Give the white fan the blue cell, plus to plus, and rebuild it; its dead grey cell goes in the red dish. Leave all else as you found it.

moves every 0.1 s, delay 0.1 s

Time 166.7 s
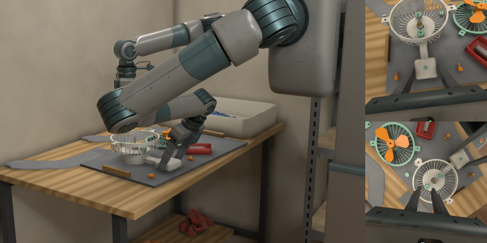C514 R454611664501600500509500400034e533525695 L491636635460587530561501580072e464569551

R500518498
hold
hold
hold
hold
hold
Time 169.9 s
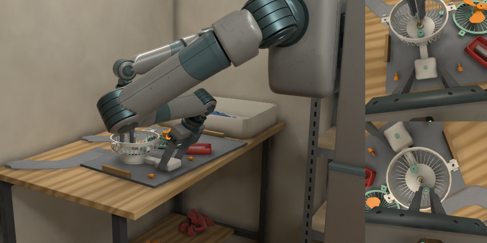C514 R453627664500600500402500481024e532537690 L491636635460587530561501580072e464570551

R502499500500572500500
R502499500500572500500
R501499500500572500500e498504495
R501499500500572500500
R501499500500572500500
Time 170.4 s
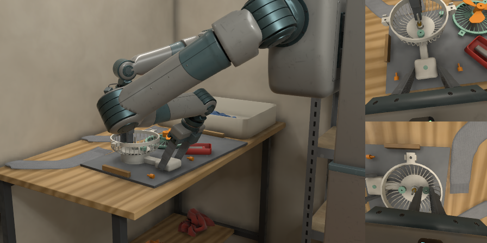C514 R453627664500600500444500583024e532538689 L491636635460587530561501580072e464569551

R501499500500572500500e499504496
R502499500500572500500
R502499500500572500500
R502499500500572500500e500505497
R502499500500572500500
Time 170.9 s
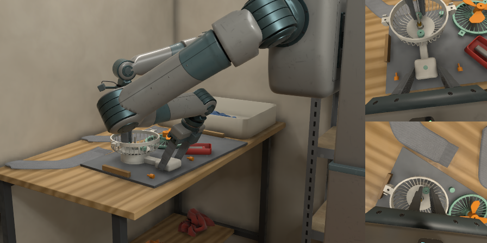C514 R453627664500600500535500594024e532540689 L491636635460587530561501580072e464569551

R501499500500572500500
R501499500500572500500e500505496
R501499500500572501500
R501500500500572501500
R501500500500571501500e500505497
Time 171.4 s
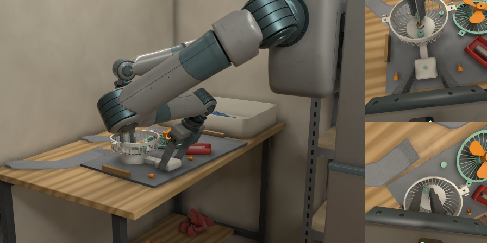C514 R453627664500600500599500515024e533542689 L491636635460587530561501580072e464569551

R501500500500553501500
R501499500500530501500
hold
hold
hold
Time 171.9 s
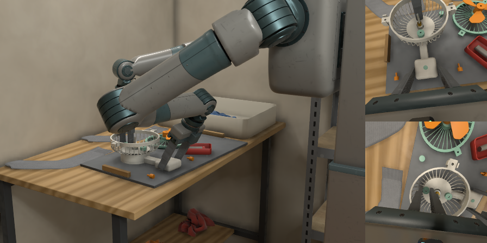C514 R453627664500600500586500449024e533543688 L491636635460587530561501580072e464569551

hold
R501499500500477500510
R501499500500453500509
R501499499500435501500e497496499
R502499500500430501500
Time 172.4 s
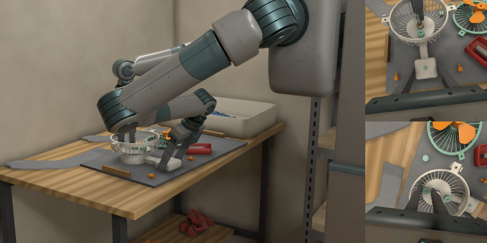C514 R453627664501600500598499479033e533542688 L491636635460587530561501580072e464569551

R502499500500429501500
R502499500500428500500e497495498
R501499500500428500500
R501498500500428500500
R501498499500428500500
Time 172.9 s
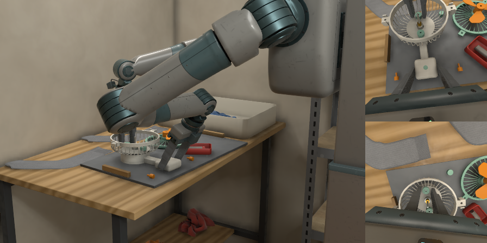C514 R453627664500600500567500574033e533540689 L491636635460587530561501580072e464569551

R501498499500428500500e497495497
R501499500500428500500
R501499500500428500500
R502499500500428500500
R502498500500428500500e497497497
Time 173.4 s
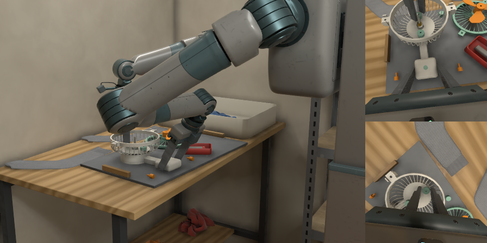C514 R453627664500600500478500598033e532539689 L491636635460587530561501580072e464569551

R502498500500428500500
R501499500500428501500
R501499500500428501500e498497498
R501499500500428501500
R501498500500428500500
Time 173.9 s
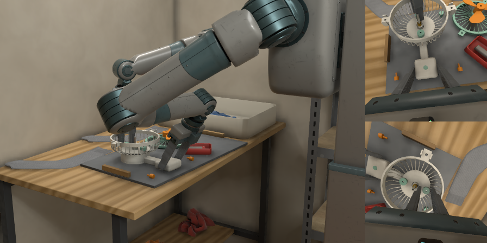C514 R453627664500600500402500518033e532537689 L491636635460587530561501580072e464569551

R502498500500428500500
R502499500500428500500e498498497
R502499500500428501500
R501499500500428501500
R502499500500429500500e498498497
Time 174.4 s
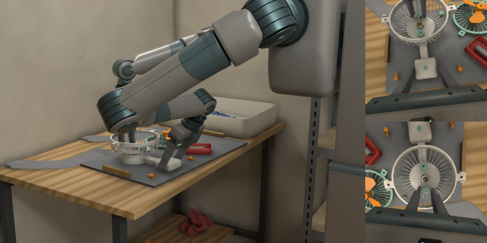C514 R453627664500600500436500423033e532536689 L491636635460587530561501580072e464569551

R501499500500430500500
R501498500500447500500
R501499500500471500481
R501499500500508500500
R501499500500539500500
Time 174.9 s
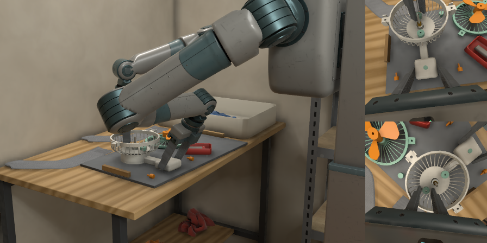C514 R453627664500600500507500400023e531536689 L491636635460587530561501580072e464569551

R501499500500560501500e498502498
R501499500500569501500
R502499500500571500500
R502499500500572500500e498503497
R502499500500572500500
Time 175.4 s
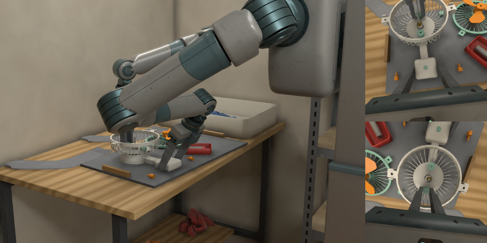C514 R453627664500600500435500424023e531536689 L491636635460587530561501580072e464569551

R502499500500572500500
R502499500500572500500e499504497
R502499500500572500500
R501499500500572500500
R501499500500572500500e499504496
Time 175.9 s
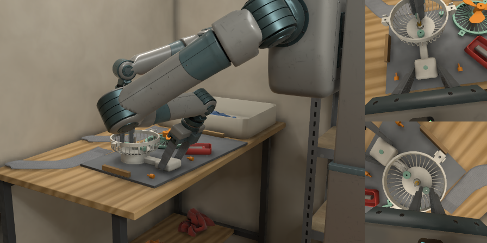C514 R453627664500600500404500530023e532538689 L491636635460587530561501579072e464569551

R501499500500572500500
R501499500500572500500
R501499500500572500500e500504497
R501499500500572500500
R502499500500572500500
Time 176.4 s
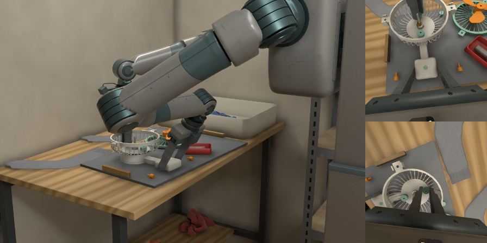C514 R453627664500600500469500595023e532539689 L491636635460587530561501579072e464569551

R502499500500572500500e499504497
R502499500500572500500
R501499500500572500500
R501499500500572500500e501505497
R501499500500572500500
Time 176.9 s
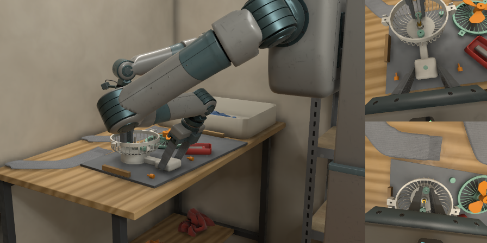C514 R453627664500600500568500574023e533540689 L491636635460587530561501579072e464569551

R501499500500572500500
R501499500500572500500e500505497
R502499500500572500500
R502499500501558500500
R502499500501535500500
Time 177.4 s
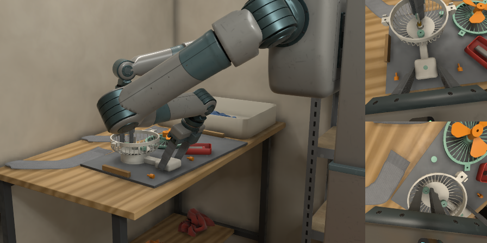C514 R453627664500600500595500468023e533543689 L491636635460587530561501580072e464569551

hold
hold
hold
hold
R501499499500476500510
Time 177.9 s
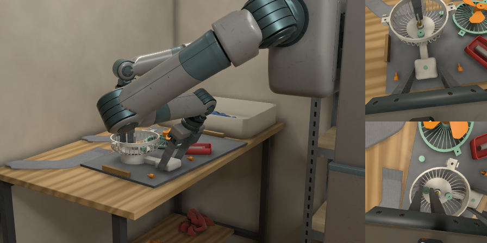C514 R453627664500600500586500449023e533543689 L491636635460587530561501579072e464569551

R501499499500453500500e497496497
R501499500500435500500
R501499500500430500500
R502499500500429500500e497494499
R502499500500428500500
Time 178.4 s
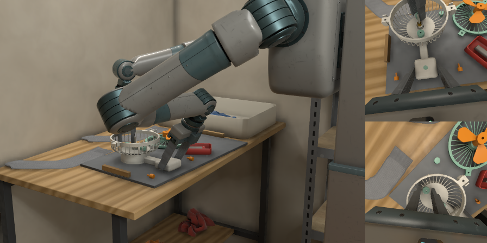C514 R453627664500600500600500510033e533542689 L491636635460587530561501579072e464569551

R502498500500428500500
R501498500500428500500
R501498500500428500500e497496497
R501499500500428500500
R501499500500428500500
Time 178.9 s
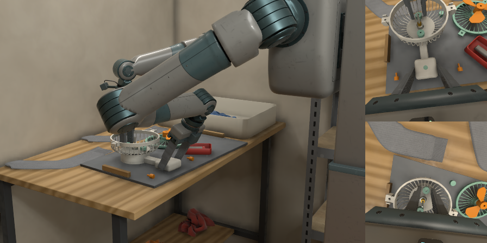C514 R453627664500600500541500591033e533540689 L491636635460587530561501579072e464570551

R502499500500428500500e497498497
R502499500500428500500
R502498500500428500500
R501499500500428500500e498496497
R501498500500428500500
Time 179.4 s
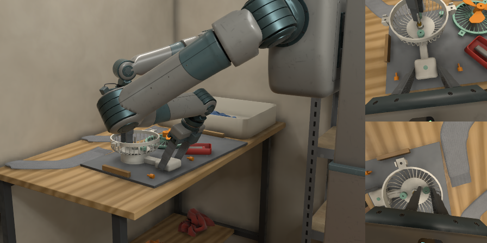C514 R453627664500600500440500580033e532538689 L491636635460587530561501579072e464569551

R501498500500428500500
R501498499500428500500
R501499500500428501500e498497498
R501499500500428501500
R501499500500428501500
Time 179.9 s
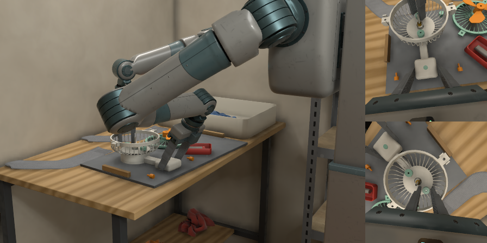C514 R453627664501600500401500487033e532537689 L491636635460587530561501580072e464569551

R502499500500429500500
R502499500500429500500e498499497
R502499500500428500500
R502498500500429500500
R502498499500447500500
